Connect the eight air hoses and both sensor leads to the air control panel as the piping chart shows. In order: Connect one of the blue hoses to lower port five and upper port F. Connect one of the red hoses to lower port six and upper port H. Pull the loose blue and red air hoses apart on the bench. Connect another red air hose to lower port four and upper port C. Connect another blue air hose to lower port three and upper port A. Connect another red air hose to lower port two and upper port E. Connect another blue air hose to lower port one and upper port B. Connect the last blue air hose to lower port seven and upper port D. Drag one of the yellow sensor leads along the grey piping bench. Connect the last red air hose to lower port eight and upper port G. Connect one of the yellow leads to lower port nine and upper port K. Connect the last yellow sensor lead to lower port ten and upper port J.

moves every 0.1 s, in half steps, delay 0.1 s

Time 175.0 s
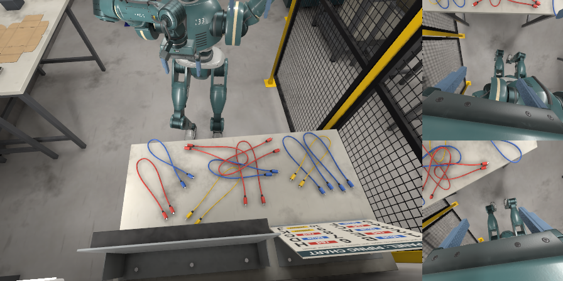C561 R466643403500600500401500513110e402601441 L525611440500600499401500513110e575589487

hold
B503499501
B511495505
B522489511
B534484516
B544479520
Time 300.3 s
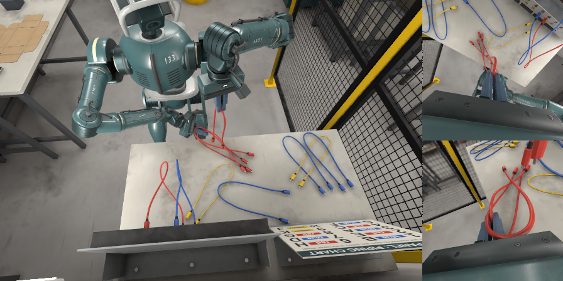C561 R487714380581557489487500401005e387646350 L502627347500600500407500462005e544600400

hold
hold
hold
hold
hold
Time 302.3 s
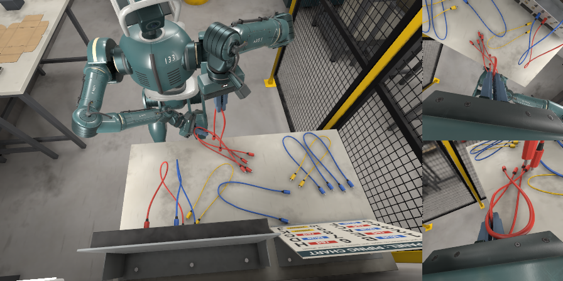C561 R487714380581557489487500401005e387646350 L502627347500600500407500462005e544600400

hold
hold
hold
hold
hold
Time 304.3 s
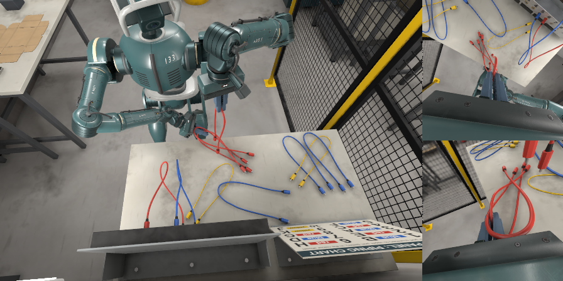C561 R487714380581557489487500401005e387646350 L502627347500600500407500462005e544600400

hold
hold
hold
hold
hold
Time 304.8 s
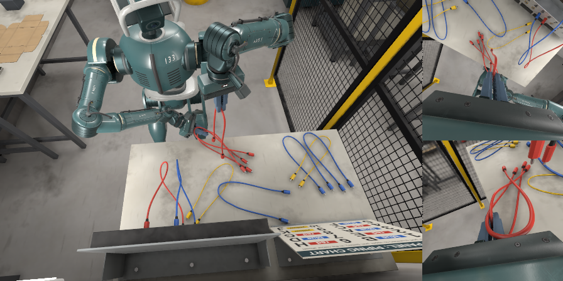C561 R487714380581557489487500401005e387646350 L502627347500600500407500462005e544600400

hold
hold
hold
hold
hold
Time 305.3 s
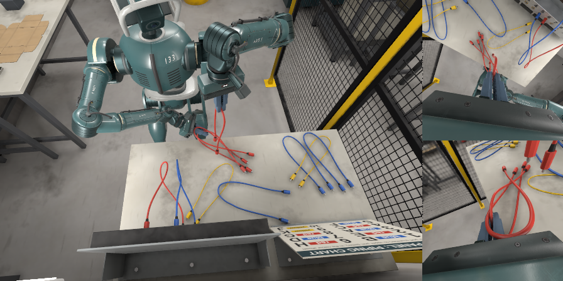C561 R487714380581557489487500401005e387646350 L502627347500600500407500462005e544600400

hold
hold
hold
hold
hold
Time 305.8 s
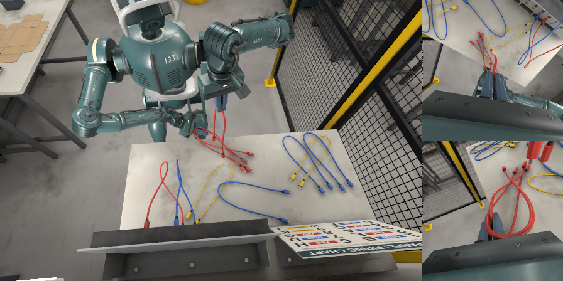C561 R487714380581557489487500401005e387646350 L502627347500600500407500462005e544600400

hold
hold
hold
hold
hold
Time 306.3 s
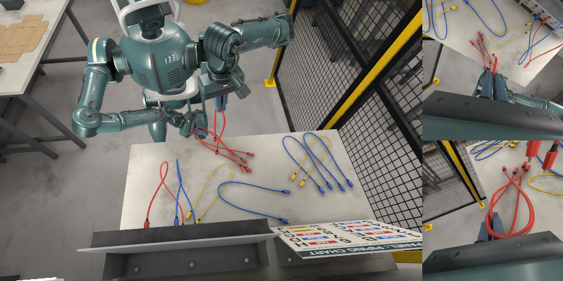C561 R487714380581557489487500401005e387646350 L502627347500600500407500462005e544600400

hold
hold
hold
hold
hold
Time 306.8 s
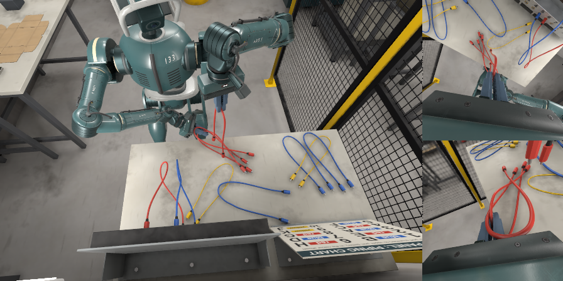C561 R487714380581557489487500401005e387646350 L502627347500600500407500462005e544600400

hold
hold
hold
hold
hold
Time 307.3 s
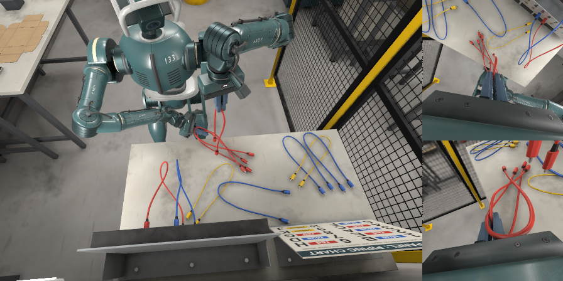C561 R487714380581557489487500401005e387646350 L502627347500600500407500462005e544600400

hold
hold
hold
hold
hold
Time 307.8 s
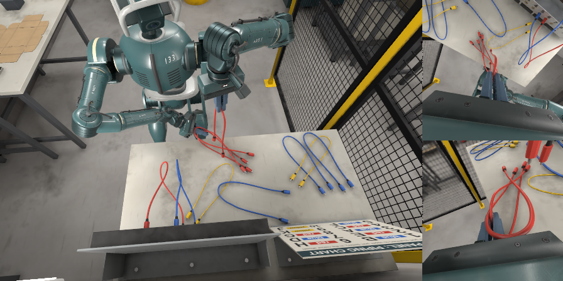C561 R487714380581557489487500401005e387646350 L502627347500600500407500462005e544600400

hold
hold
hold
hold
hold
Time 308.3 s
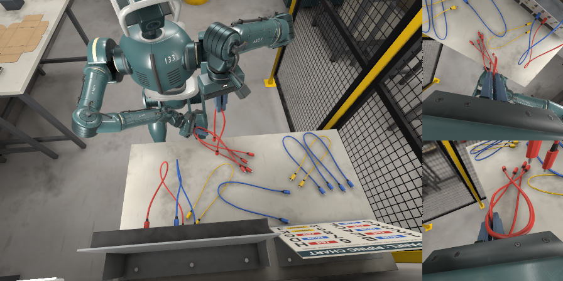C561 R487714380581557489487500401005e387646350 L502627347500600500407500462005e544600400

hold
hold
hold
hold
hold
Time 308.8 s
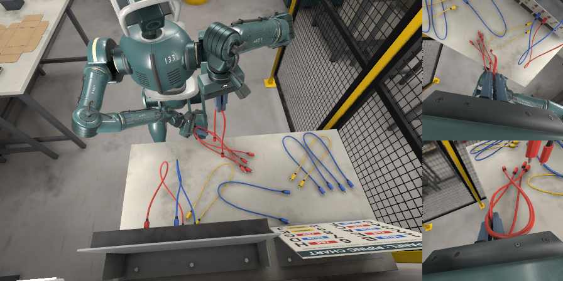C561 R487714380581557489487500401005e387646350 L502627347500600500407500462005e544600400

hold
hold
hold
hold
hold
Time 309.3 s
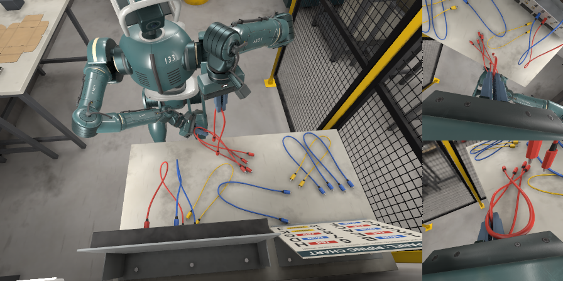C561 R487714380581557489487500401005e387646350 L502627347500600500407500462005e544600400

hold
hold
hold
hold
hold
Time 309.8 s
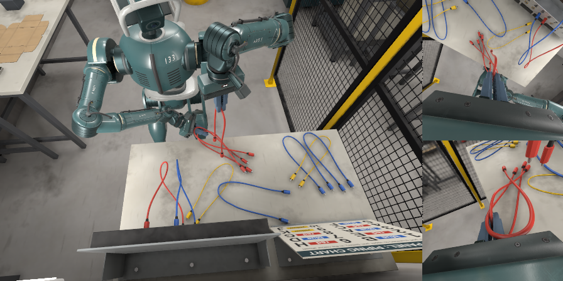C561 R487714380581557489487500401005e387646350 L502627347500600500407500462005e544600400

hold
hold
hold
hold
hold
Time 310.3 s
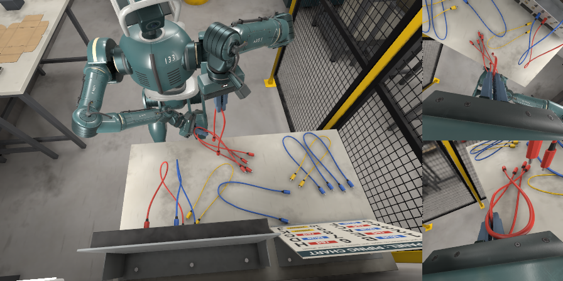C561 R487714380581557489487500401005e387646350 L502627347500600500407500462005e544600400

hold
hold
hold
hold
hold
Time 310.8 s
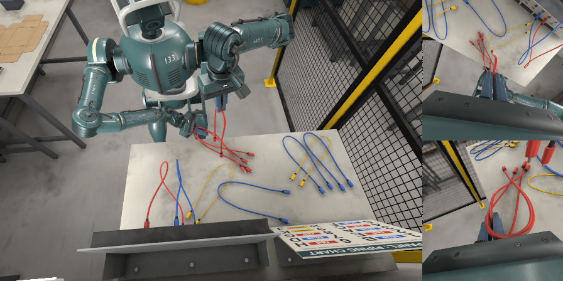C561 R487714380581557489487500401005e387646350 L502627347500600500407500462005e544600400

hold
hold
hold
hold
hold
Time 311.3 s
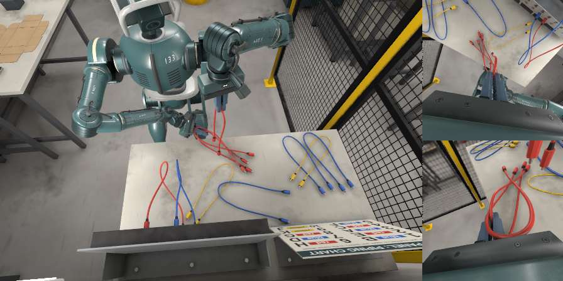C561 R487714380581557489487500401005e387646350 L502627347500600500407500462005e544600400

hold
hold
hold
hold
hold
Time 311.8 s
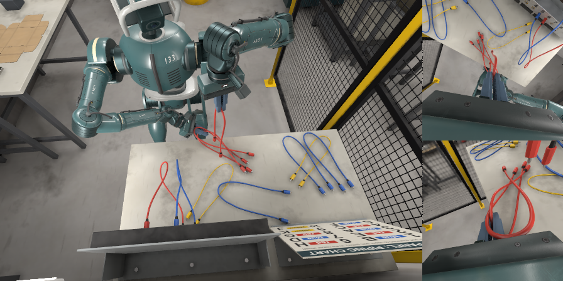C561 R487714380581557489487500401005e387646350 L502627347500600500407500462005e544600400

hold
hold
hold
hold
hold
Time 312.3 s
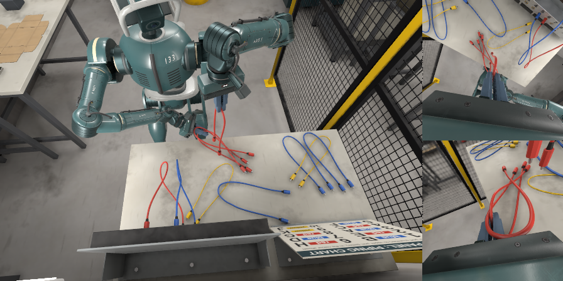C561 R487714380581557489487500401005e387646350 L502627347500600500407500462005e544600400

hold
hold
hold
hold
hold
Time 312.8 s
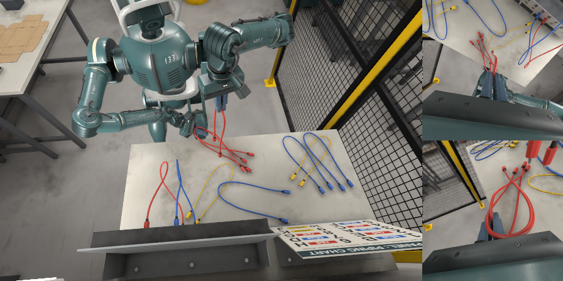C561 R487714380581557489487500401005e387646350 L502627347500600500407500462005e544600400

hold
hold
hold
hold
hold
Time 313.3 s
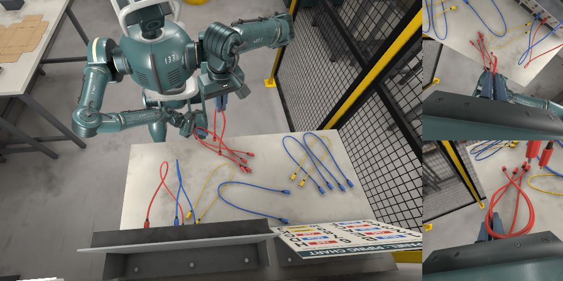C561 R487714380581557489487500401005e387646350 L502627347500600500407500462005e544600400

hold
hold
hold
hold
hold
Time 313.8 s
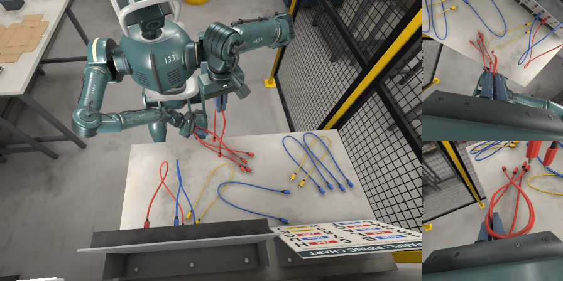C561 R487714380581557489487500401005e387646350 L502627347500600500407500462005e544600400

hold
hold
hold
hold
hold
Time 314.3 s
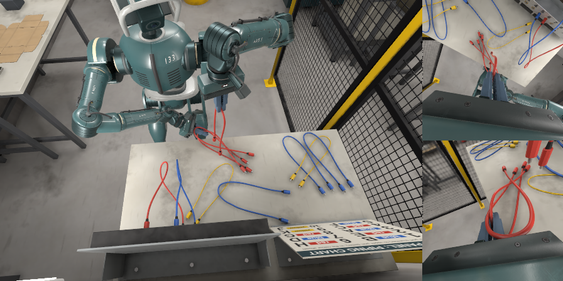C561 R487714380581557489487500401005e387646350 L502627347500600500407500462005e544600400

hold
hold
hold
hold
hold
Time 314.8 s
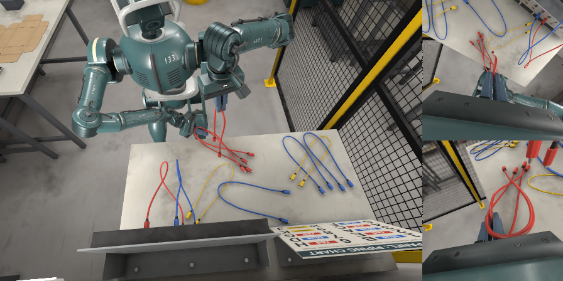C561 R487714380581557489487500401005e387646350 L502627347500600500407500462005e544600400

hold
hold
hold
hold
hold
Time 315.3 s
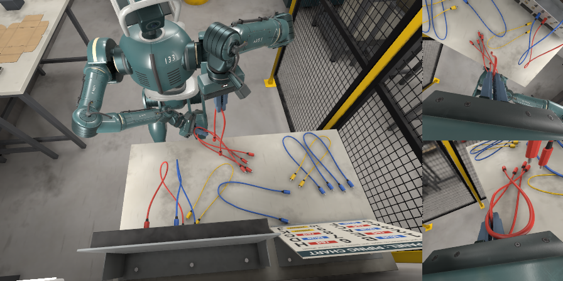C561 R487714380581557489487500401005e387646350 L502627347500600500407500462005e544600400

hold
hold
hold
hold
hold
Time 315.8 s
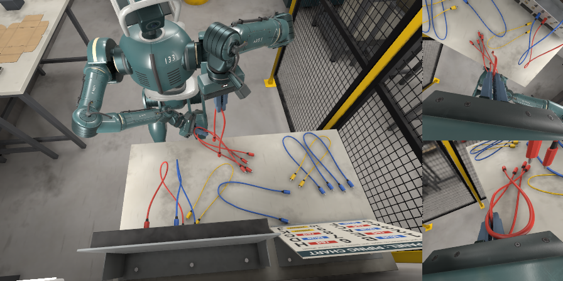C561 R487714380581557489487500401005e387646350 L502627347500600500407500462005e544600400

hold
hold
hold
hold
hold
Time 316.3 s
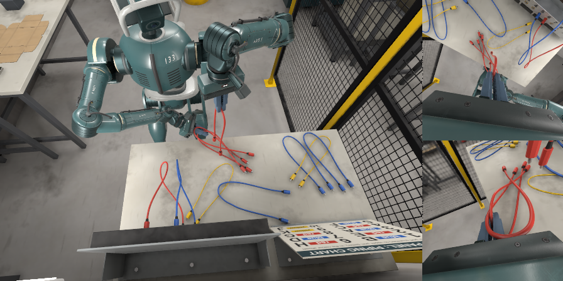C561 R487714380581557489487500401005e387646350 L502627347500600500407500462005e544600400

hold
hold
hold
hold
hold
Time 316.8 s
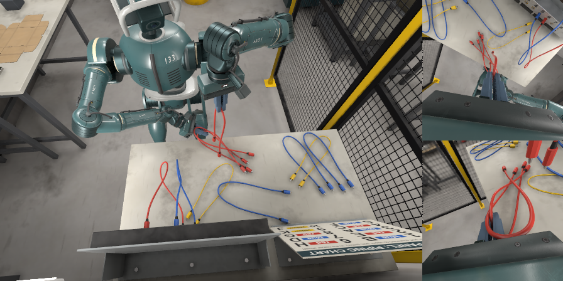C561 R487714380581557489487500401005e387646350 L502627347500600500407500462005e544600400

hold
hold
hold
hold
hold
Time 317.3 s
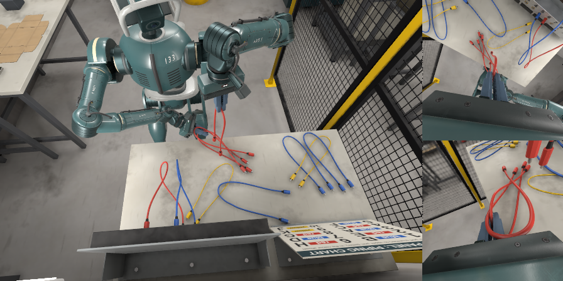C561 R487714380581557489487500401005e387646350 L502627347500600500407500462005e544600400

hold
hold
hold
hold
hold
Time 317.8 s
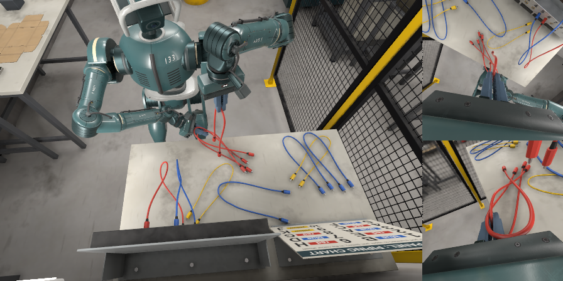C561 R487714380581557489487500401005e387646350 L502627347500600500407500462005e544600400

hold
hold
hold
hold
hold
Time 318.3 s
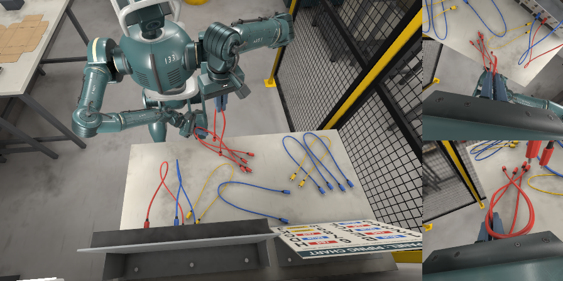C561 R487714380581557489487500401005e387646350 L502627347500600500407500462005e544600400

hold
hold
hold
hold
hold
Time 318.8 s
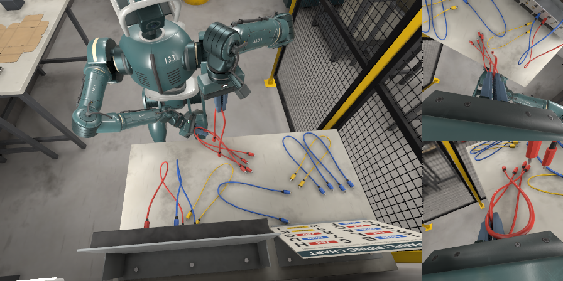C561 R487714380581557489487500401005e387646350 L502627347500600500407500462005e544600400

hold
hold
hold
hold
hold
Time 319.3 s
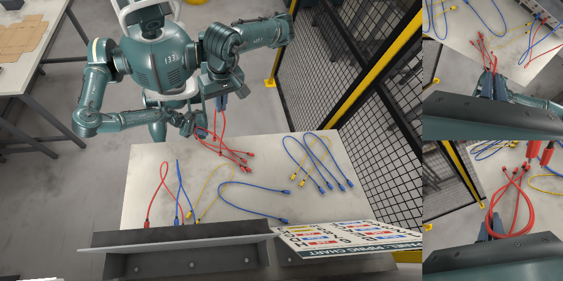C561 R487714380581557489487500401005e387646350 L502627347500600500407500462005e544600400

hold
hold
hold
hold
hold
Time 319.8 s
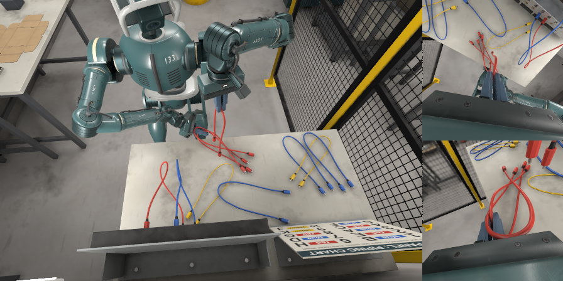C561 R487714380581557489487500401005e387646350 L502627347500600500407500462005e544600400

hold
R495490484502504505500e504464502
R489482468503506512500
R486484455503506517500
R483490447503508517500
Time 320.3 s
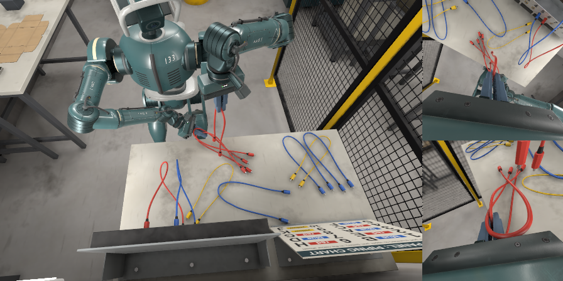C561 R485712376578562487484500401005e387639350 L502627347500600500407500462005e544601400

R481500444505508518500
R483508445505508518500
R484512452503508517500
R486512460503506512523
R492508476501504507500
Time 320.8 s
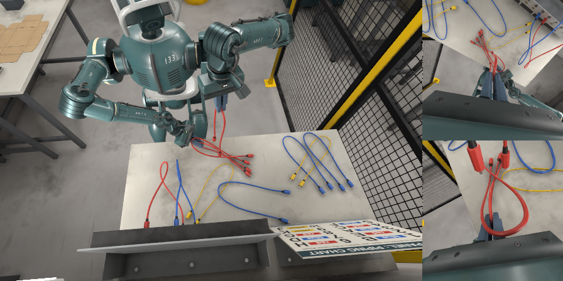C561 R481713362567573485477500403005e389624354 L502627347500600500407500462005e544601400

hold
hold
hold
hold
hold
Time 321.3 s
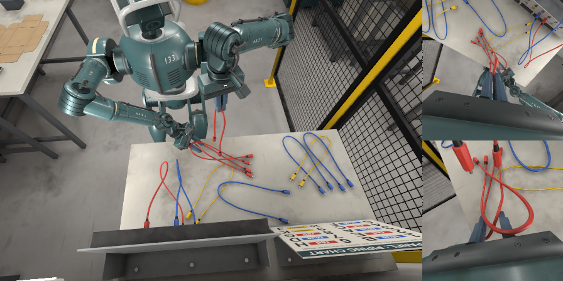C561 R480714360565574484476500403028e391622355 L502627347500600500407500462005e544601400

hold
R497496501
R482480505
R467462508e471452515
R453448510e458440522
R443444508502502501500e447436527
R427450495503510504500
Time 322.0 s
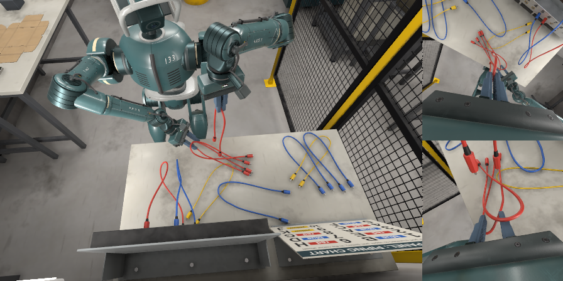C561 R474707361565574484476500403028e385614357 L502627347500600500407500462005e544601400

R409462480503520508500
R396474467504530511500
R391482458505534512500
R387486454505536512500
R384488454505538512500e459446560
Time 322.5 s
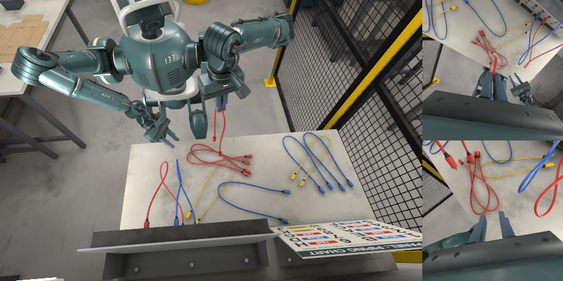C561 R450698356556579475458501409028e368599367 L502627347500600500407499462005e544601400

R387488458507538512500e449462555
R389486459508536511500e412498539
R385488462508536511500e376534531
R376490462508538511500e364556536
R374490467511538510500e370566548
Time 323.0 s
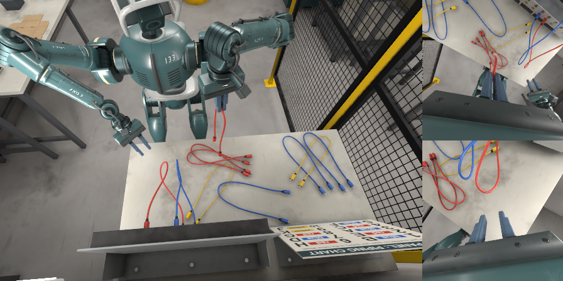C561 R421694344538585464431500428028e347595380 L502627347499600500407499462005e544600400

R374488467513538511500e383570556
R373488469513538511500e396584558
R373488469513540509500e408596555
R378488471512538508500e427596549
R386488473510534507500e448584542
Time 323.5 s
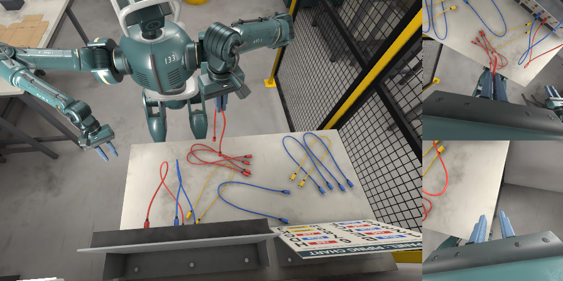C561 R388690336519591464411501455028e317616394 L502627347500600500407499462005e544601400

R414492480508526506500e468560529
R443496485507518504500e484538514
R469498491503510504500e493522505
R483498494501506503500e495514502
hold
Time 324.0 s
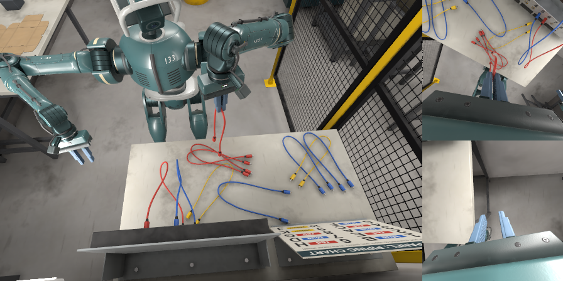C561 R369688332509594467403500474028e308631401 L502627347500600500407500462005e544601400

R496500498
hold
hold
L462500504500518496500
L421500506499538493500
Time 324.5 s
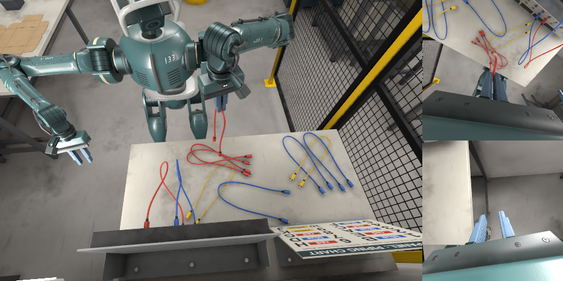C561 R368688332508594467403500475028e308631401 L501627347500600500407500463005e544600400

L386502509498554490500
L377502511498562490500e426472459
L372502511496566489500e416472461
L370502510495566491500e412476461
L369502505495566493500e408484461
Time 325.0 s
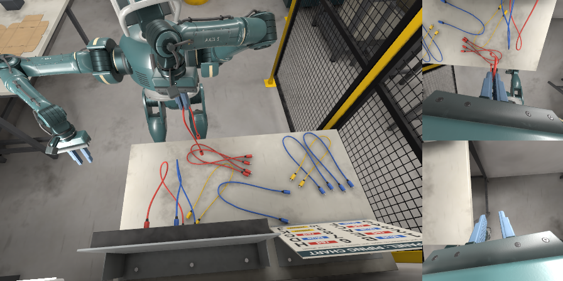C561 R368688332508594467403500475028e308632401 L471626349508600495401509514005e528594391

L369504498493568492500e406490465
L378510480490572493500e407500463
L388518456487576494500e414514462
L410526425488576497500e431530459
L430532401487576498500e448540457
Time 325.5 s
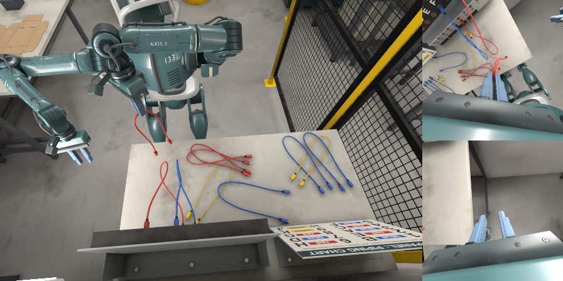C561 R368688332508594467403500475028e308632401 L440629343508598481431519570005e504593381

R500500500 L451536382487572500500e463548457
L465540376484568501500e473552460
L473546382485568504500e485556462
L479552403487568505500
L488568461495548502500
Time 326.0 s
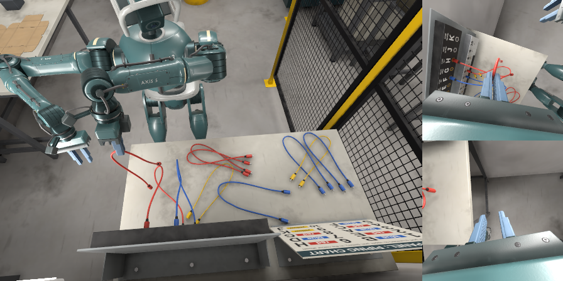C561 R368688332508594467403500475028e308632401 L428640314491595472486527595005e493605370

L497584521504526497500
L503586566509510495500e542520492
L510580585512502495500
L511576590512498495500
L508578588513498495500
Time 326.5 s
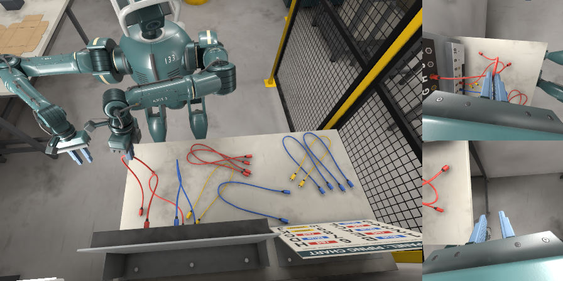C561 R368688332508594467403500475028e308632401 L428661324489597477504523597005e500614366

L508582584513500495500
L507584577512500495500e510520494
L507588568512500495500e502520492
L505588563512500495500
L504592555512500495500
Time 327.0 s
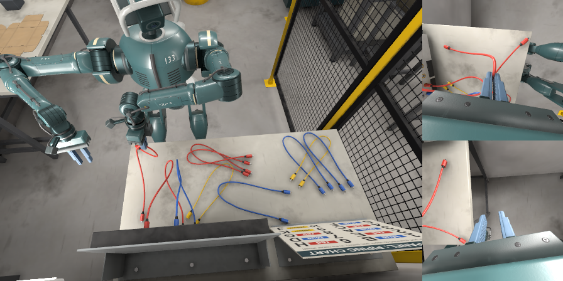C561 R368688332508594467403500475028e308632401 L429683344494599487504513599005e505619364

L505592549512500495500
L503594544511500496500
L504594542509500495500e484542488
L502594541509500495500e481542489
L503590539509500495500e483546489
